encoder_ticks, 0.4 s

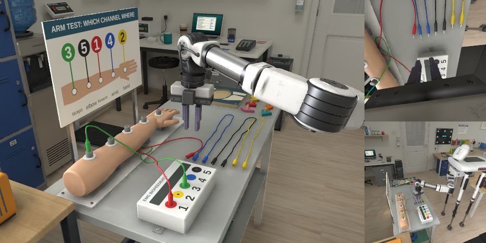R joints -67 102 82 87 80 100 54, 750 219 152, -2 4 -100, -97 -25 1, 21. Torso joints 558. Base. Camera 349 920 540, 48 -77 -42, -85 -53 0
1289,3206,2985,3034,2962,3185,2668,21,558,0,0,2048

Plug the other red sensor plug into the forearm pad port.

1371,3235,3045,3080,3047,3183,2723,21,558,0,0,2048
